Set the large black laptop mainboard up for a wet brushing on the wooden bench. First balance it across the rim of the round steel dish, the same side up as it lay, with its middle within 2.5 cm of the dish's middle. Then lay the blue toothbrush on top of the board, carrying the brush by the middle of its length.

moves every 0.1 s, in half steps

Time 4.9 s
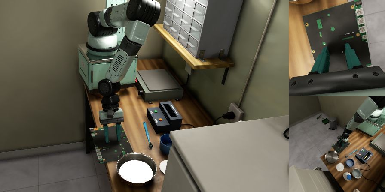C533 R487703467515593467404505471040e504572501

R473480502509500472500
R465486504510500466500
R461488504511500463500
R462490506511500463500
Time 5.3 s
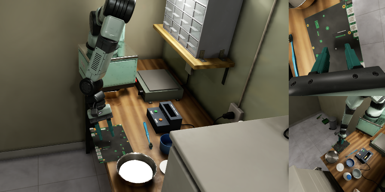C533 R480700468536589473408528473040e482569492

R461490504511500463500
R462492506513500462500
R463494503512500461500
R464500505510500462500
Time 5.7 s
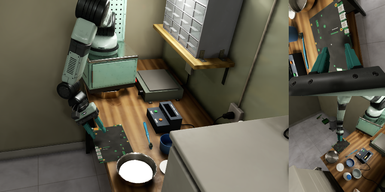C533 R472698469559578480420555476040e460574487

R468506505511500463500
R470510504511500463500e433562484
R472512503511500463500
R473512502511500463500
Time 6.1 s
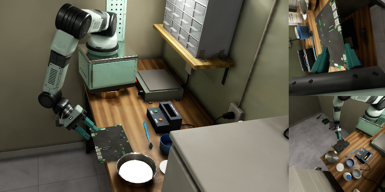C533 R465700470578561486437576482040e445586484

R479514501511500463500
R487514501511500463500
R494516501509502464500
R500516500509502464500
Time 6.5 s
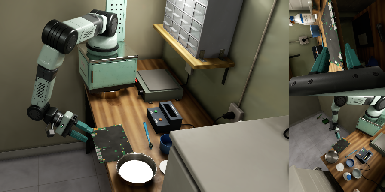C533 R462702470591540490459591488040e433602484

R504516500510500462500
R509514499511500463500
R515512498510500466500
R523506496509502467480
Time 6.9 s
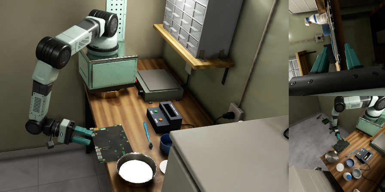C533 R464705470599515492485599496040e426619486

R526504496507502473500
R524502497505500481500
R518500499504500491500
R512502500
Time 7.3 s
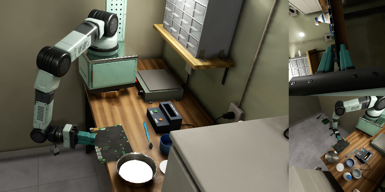C533 R469706470600500492500600500020e426627487

hold
R502500499
hold
hold
R500500500500500500480
